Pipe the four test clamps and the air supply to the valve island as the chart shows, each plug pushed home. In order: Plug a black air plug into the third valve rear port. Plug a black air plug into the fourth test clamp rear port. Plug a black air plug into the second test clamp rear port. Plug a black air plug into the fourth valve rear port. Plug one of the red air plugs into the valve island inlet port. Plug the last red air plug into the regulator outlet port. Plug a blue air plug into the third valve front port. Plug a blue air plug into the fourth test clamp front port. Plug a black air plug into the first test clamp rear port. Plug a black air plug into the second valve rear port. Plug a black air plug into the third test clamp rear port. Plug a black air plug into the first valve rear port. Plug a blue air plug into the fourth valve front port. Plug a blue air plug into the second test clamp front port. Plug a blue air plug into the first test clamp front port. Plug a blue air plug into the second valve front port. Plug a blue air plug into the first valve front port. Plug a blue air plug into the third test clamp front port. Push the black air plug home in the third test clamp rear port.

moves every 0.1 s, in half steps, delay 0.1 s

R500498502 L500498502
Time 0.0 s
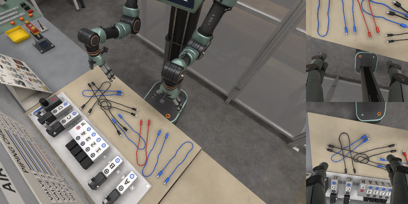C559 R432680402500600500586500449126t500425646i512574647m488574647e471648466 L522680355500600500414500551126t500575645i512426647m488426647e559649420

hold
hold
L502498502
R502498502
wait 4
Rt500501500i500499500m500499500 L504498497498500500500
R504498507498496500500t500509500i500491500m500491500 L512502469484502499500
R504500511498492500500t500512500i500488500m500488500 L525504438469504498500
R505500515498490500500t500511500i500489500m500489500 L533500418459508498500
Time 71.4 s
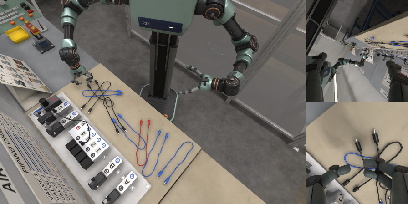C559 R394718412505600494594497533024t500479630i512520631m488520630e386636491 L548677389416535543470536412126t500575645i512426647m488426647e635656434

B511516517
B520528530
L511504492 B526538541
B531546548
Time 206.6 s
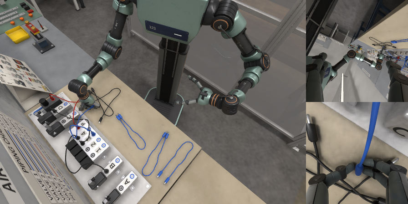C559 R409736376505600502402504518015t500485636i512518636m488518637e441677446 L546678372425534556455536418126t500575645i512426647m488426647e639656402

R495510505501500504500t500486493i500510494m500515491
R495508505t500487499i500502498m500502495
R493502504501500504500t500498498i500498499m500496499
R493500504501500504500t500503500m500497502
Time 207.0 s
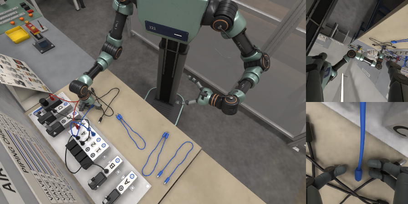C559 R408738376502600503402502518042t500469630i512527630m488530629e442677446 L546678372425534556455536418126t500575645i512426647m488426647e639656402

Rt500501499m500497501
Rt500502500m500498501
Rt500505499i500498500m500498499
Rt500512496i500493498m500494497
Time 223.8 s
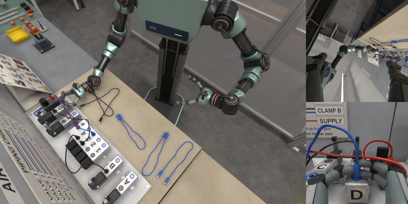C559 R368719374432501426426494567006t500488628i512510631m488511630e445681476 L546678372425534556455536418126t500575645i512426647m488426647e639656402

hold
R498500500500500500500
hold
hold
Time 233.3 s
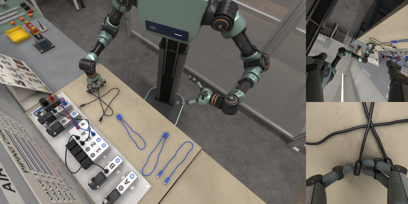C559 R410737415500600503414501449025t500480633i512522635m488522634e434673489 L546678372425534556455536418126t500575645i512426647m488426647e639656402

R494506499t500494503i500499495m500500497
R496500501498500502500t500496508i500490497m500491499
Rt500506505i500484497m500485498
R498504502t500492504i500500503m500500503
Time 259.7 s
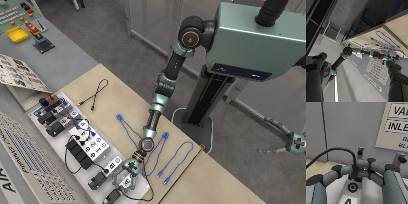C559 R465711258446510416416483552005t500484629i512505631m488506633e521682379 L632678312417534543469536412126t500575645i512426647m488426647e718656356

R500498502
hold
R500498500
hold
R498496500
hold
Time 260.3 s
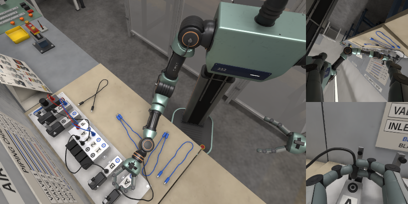C559 R465711258446510416416483552005t500484629i512505631m488506633e521682379 L632678312417534543469536412126t500575645i512426647m488426647e718656356

hold
R500498502
R501502504
R499506506496502503500
R502510508493502505500
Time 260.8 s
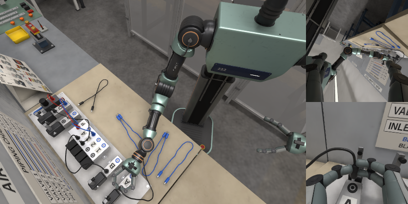C559 R465711258446510416416483552005t500484629i512505631m488506633e521682379 L632678312417534543469536412126t500575645i512426647m488426647e718656356

R503510506493500507500
R503508504497498505500
R502508502
R500508502
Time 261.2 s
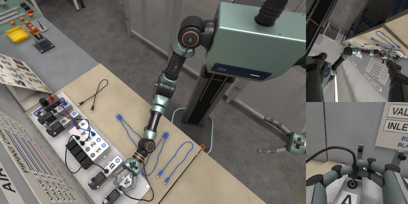C559 R465713259446505416417482552005t500484629i512505631m488506633e521682378 L632678312417534543469536412126t500575645i512426647m488426647e718656356

R500508502
R498508500
R498510500
R500508502
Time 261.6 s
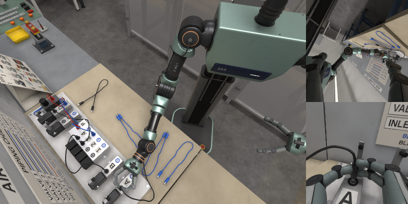C559 R465715259446505416417482552005t500484629i512506631m488506633e522681377 L632678312417534543469536412126t500575645i512426647m488426647e718656356

R501510504t500516490i500487491m500483489
R500514502t500518489i500485490m500482488
R500516502t500520487i500484489m500480486
R500516502i500483489
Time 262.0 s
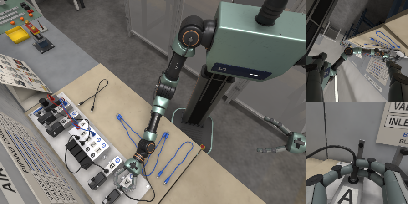C559 R465717259446505416417482552005t500484629i512506631m488506633e522681376 L632678312417534543469536412126t500575645i512426647m488426647e718656356

R500518502
R498500498t500520487
hold
hold
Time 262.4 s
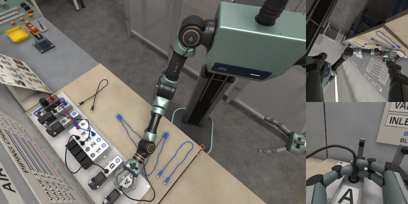C559 R465717258446505416417482552004t500484629i512505631m488506633e522681375 L632678312417534543469536412126t500575645i512426647m488426647e718656356

hold
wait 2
R498498500
R498496502i500484489
Rt500515491i500491492m500488490
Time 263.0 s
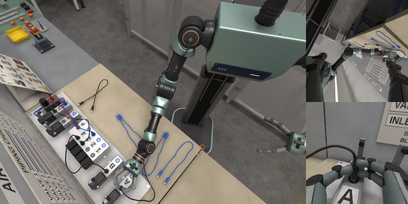C559 R465717258446505416417482552004t500484629i512505631m488506633e522681375 L632678312417534543469536412126t500575645i512426647m488426647e718656356

R498496502t500504498i500504497m500502496
Rt500495501i500513499m500513498
Rt500494502i500514500m500513499
Rt500493502i500512500m500512499
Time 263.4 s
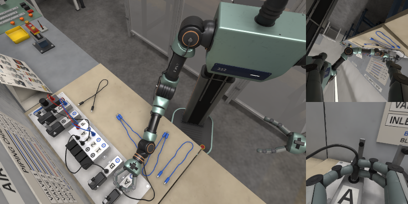C559 R465717258446506416417482552010t500484629i512511630m488510631e522681376 L632678312417534543469536412126t500575645i512426647m488426647e718656356

Rt500497500i500505500m500505500
Ri500501500
Rt500501499
hold
hold
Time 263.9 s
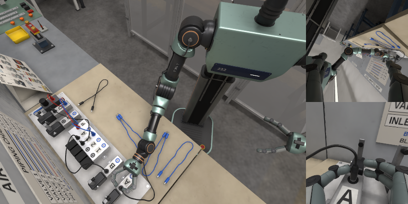C559 R465717258446505416417482552025t500479629i512521630m488521631e521681376 L632678312417534543469536412126t500575645i512426647m488426647e718656356

hold
hold
hold
R499498504
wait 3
R502498502498500492500t500501500i500499500m500499500
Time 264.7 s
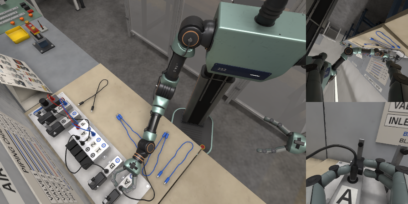C559 R465717259446505416417482552024t500479629i512520630m488521631e521681376 L632678312417534543469536412126t500575645i512426647m488426647e718656356

R504498499497502484500t500505497i500496498m500495498
R504498499496502480500t500502499i500498499m500498499
R504500501497502482500t500506497i500495498m500495498
R502500502498500488500t500499501i500500501m500500501
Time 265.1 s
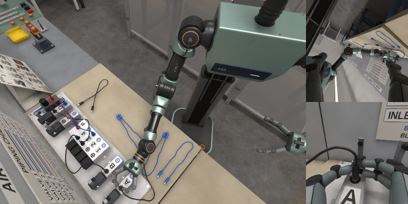C559 R466717258446510416416492554019t500482628i512518629m488518629e522681377 L632678312417534543469536412126t500575645i512426647m488426647e718656356

Rt500503499i500497499m500496499
Rt500497503i500501502m500502502
Rt500498502i500501501m500502501
Rt500502502i500498501m500497501
Rt500505500i500496500
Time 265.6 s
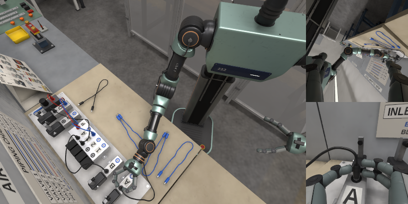C559 R466717258446511416416495553018t500482629i512517630m488517630e522681377 L632678312417534543469536412126t500575645i512426647m488426647e718656356

Rt500505500i500495500m500495500
Rt500502500i500495500m500495500
Rt500498500i500495500m500500501
Ri500495501m500501500
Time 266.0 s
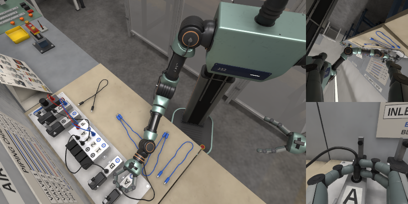C559 R466717258446511416416495553010t500485630i512512630m488513631e522681377 L632678312417534543469536412126t500575645i512426647m488426647e718656356

Ri500495500m500501499
Rt500504498i500499499m500496498
Rt500510495i500495496m500491496
Rt500511494
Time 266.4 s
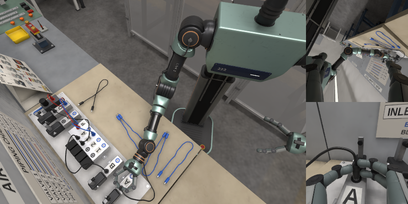C559 R466717258446511416416495553009t500484629i512509631m488512630e522681377 L632678312417534543469536412126t500575645i512426647m488426647e718656356

Rt500510495i500493496m500492497
Rt500511493i500492495m500490495
R498498500t500513492i500490494m500489494
Rm500488494
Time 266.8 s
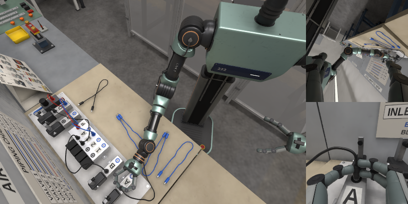C559 R466717258446511416416495554006t500487629i512509630m488511630e522681377 L632678312417534543469536412126t500575645i512426647m488426647e718656356

hold
R500498500
hold
R500500500
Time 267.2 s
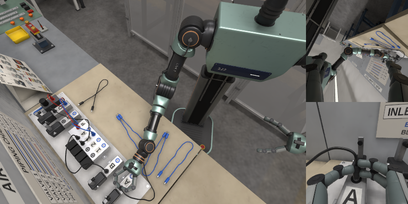C559 R466717258446511416416495554006t500487628i512509630m488511630e522681377 L632678312417534543469536412126t500575645i512426647m488426647e718656356

R500504502t500514492i500489494
R501508504t500515491i500488493m500486493
R501512506t500517489i500486492m500485492
R503516506t500518488i500485491m500484491
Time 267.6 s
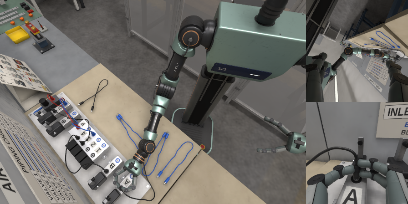C559 R466717258446510416416495554005t500487628i512509630m488511630e522681377 L632678312417534543469536412126t500575645i512426647m488426647e718656356

R504520507
R504524507
R504528509
R504530511502500498500
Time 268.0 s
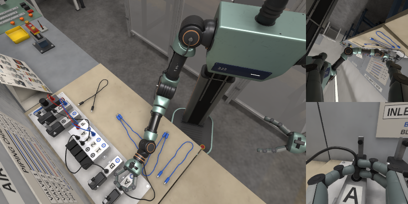C559 R466719259446510416416495554005t500488629i512509630m488511630e522681376 L632678312417534543469536412126t500575645i512426647m488426647e718656356

R504530511
R507534513
R507538515
R507542515
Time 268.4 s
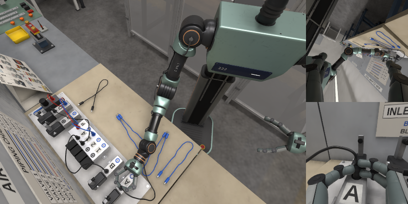C559 R466719259446508416416495554005t500488629i512509630m488511630e522681375 L632678312417534543469536412126t500575645i512426647m488426647e718656356

R507546517
R508550519
R510554520
R510560520
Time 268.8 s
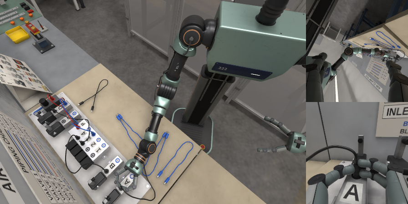C559 R467719259446507416416495554005t500488629i512509631m488511630e522681375 L632678313417534543469536412126t500575645i512426647m488426647e718656356

R493504497500500500500t500518486i500483489m500483490 L493500497
hold
R496506499500500500500
R498506502
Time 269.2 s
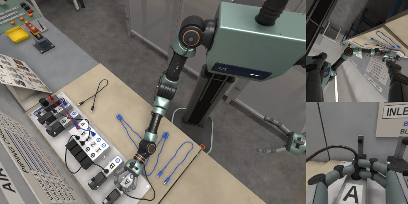C559 R466719258446507416416495554005t500488629i512509631m488511630e522681375 L632678312417534543469536412126t500575645i512426647m488426647e718657357

hold
hold
R498500500
hold
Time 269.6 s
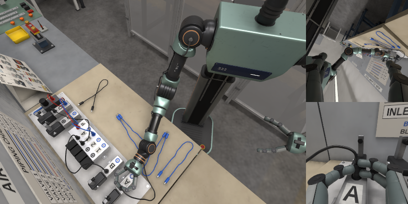C559 R466719259446507416416495554005t500488629i512509631m488511630e522681375 L632678312417534543469536412126t500575645i512426647m488426647e718656356

hold
hold
R498500502
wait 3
Rt500518487m500483491
Rt500516489i500487491m500486492
Rt500506496i500497496m500495497
Rt500495500i500508499m500506500
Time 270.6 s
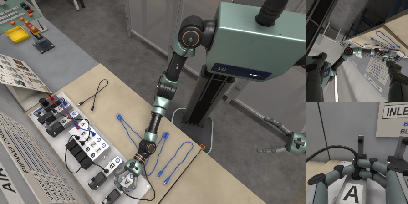C559 R466719259446507416416495554005t500488629i512509631m488511630e522681375 L632678312417534543469536412126t500575645i512426647m488426647e718656357

R498500500t500491501i500511500m500509501
Rt500491501i500511500m500510501
Ri500506501m500506501
Rt500498500i500502500m500502500
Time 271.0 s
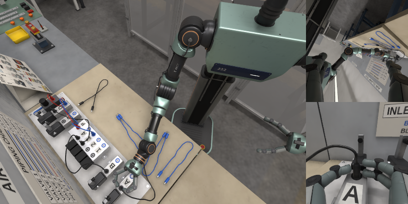C559 R466719258446507416416495554023t500479630i512520631m488520631e522681375 L631678312417534543469536412126t500575645i512426647m488426647e718656357

hold
Rt500501500
hold
hold
R501498506
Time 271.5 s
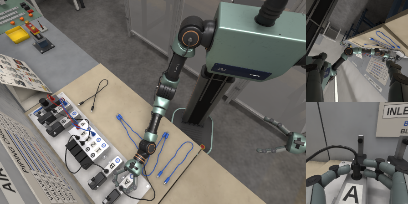C559 R466719258446507416416495554024t500479630i512520631m488520631e522681375 L632678312417534543469536412126t500575645i512426647m488426647e718656357

R512498520
R524498540
R539486562
R548470578
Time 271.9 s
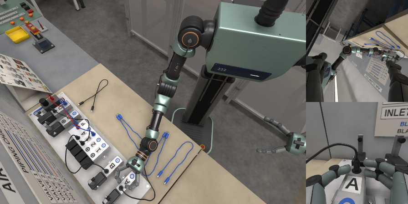C559 R469719264446507416416495554024t500479630i512520631m488520631e524683380 L631678312417534543469536412126t500575645i512426647m488426647e718656357

R553458585
R553456583
R543466573503492504500
R528478558506482509500
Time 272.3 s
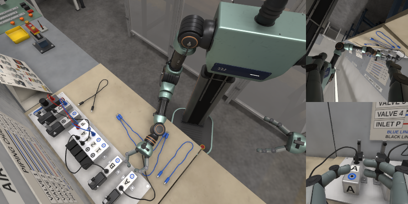C559 R481711281446508416416495554024t500479630i512520631m488520631e530684402 L632678312417534543469536412126t500575645i512426647m488426647e718656357

R515490546513472516500
R508498539518464519500
R503502534523456522500
R502504532525452526500
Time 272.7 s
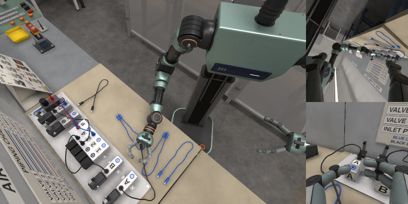C559 R484710290464512407408480533024t500479630i512520631m488520631e523680417 L632678312417534543469536412126t500575645i512426647m488426647e718656356

R502502530530450527500
R501502528534452526500
R501500524538452527500
R503502524540452527500
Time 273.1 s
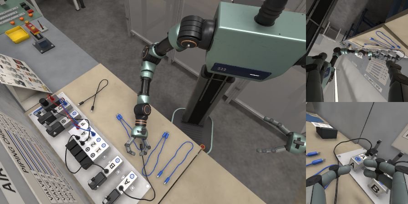C559 R485711296494531405409459493024t500479630i512520631m488520631e502668425 L631678312417534543469536412126t500575645i512426647m488426647e718656356

R503504524544456526500
R505506526549462523500
R505510527555474520500
R506514531558486515500
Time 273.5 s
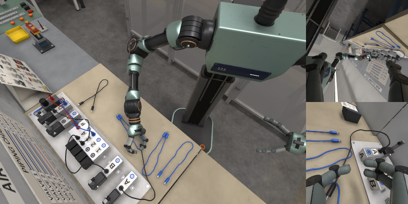C559 R486714301513561422425454452024t500479630i512520631m488520631e484653423 L631678312417535543469536412126t500575645i512426647m488426647e718656357

R507518533559508509500
R507520533560526505500
R506520529553540502500
R507520525548548497500
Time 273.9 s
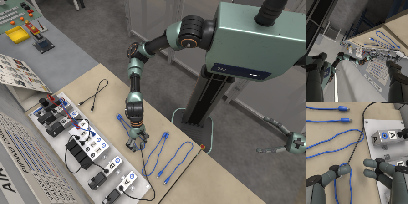C559 R487718308503588453423472443024t500479630i512520631m488520631e485657416 L631678312417535543469536412126t500575645i512426647m488426647e718656357

R508522521546552495500
R507520517542550494500
R507518515540548494500
R507516513536542495500
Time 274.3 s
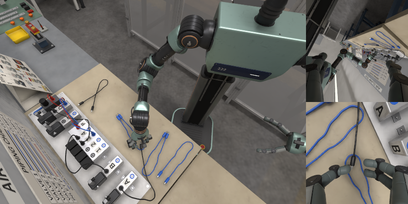C559 R488723313495598483406489468024t500479630i512520631m488520631e498672404 L631678312417535543469536412126t500575645i512426647m488426647e718656356

R506512509532534496500
R505508507527528495500
R503504506518518497500
hold
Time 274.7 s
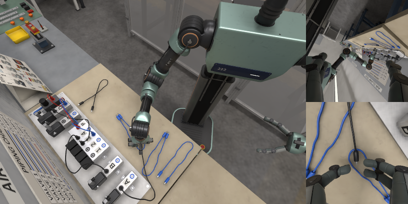C559 R488726315497600506401497490024t500479630i512520631m488520631e505677390 L632678312417535543469536412126t500575645i512426647m488426647e718656357

hold
hold
R499512496500498500500
R498528488500496500500
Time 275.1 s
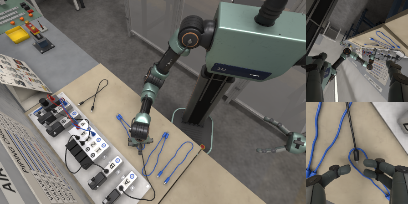C559 R488726315497600507400497491024t500479630i512520631m488520631e506677389 L631678312417535543469536412126t500575645i512426647m488426647e718656357

R498534488498496500500
R500534490498496500500
R499532496
R498530500
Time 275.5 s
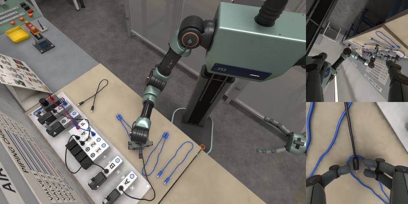C559 R488733313497600507401497489024t500479630i512520631m488520631e509678386 L631678312417534543469536412126t500575645i512426647m488426647e718656357

R490518502
R482504502
R477498498
R480498500
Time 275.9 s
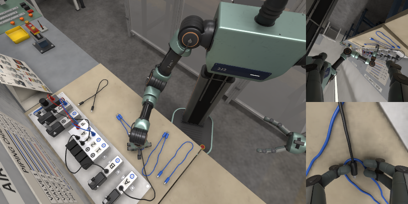C559 R486737312496600506401497488024t500479630i512520631m488520631e509678386 L632678312417535543469536412126t500575645i512426647m488426647e718656357

R492500502
R505500503
R509498502
hold
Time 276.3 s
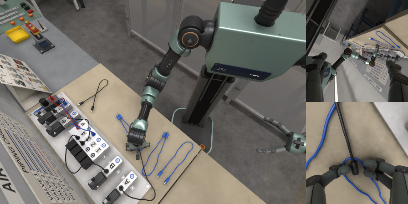C559 R485737312497600506401497488024t500479630i512520631m488520631e508678385 L631678312417535543469536412126t500575645i512426647m488426647e718656357

hold
hold
R504502499500490508500
R508504498497482517500
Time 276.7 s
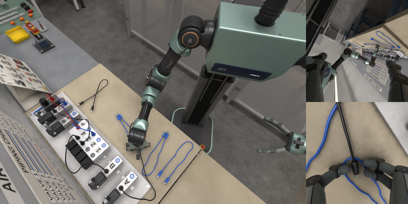C559 R485737312496600506401497488024t500479630i512520631m488520631e508678385 L631678312417535543469536412126t500575645i512426647m488426647e718656357

R508508500499486515500
R502510502
R500510502t500498501
R498510502500500500500
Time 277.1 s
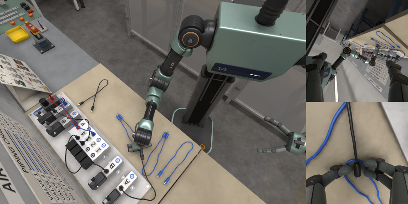C559 R486738312488599505403489480022t500481627i512520631m488520631e513680386 L632678312417534543469536412126t500575645i512426647m488426647e718656357

Rt500502502i500495500m500495500
hold
Ri500495500m500495500
Rt500496502i500494500m500495500
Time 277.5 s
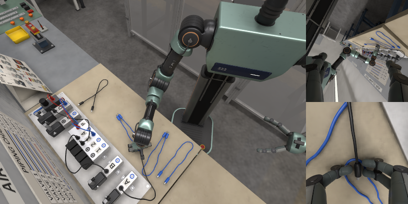C559 R486738312488599505403489480017t500483627i512518631m488517631e513680386 L632678312417534543469536412126t500575645i512426647m488426647e718656357

Rt500496502m500495500
R496508503i500494499m500495500
Ri500494499m500495500
Ri500494500m500495500
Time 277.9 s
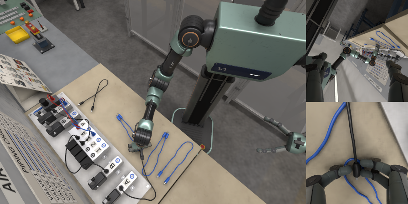C559 R486738312488599505403489480015t500481627i512514631m488512631e513680386 L632678312417534543469536412126t500575645i512426647m488426647e718656357

Ri500494500m500495500
Ri500494500m500495500
Ri500500499m500495500
Rm500494499
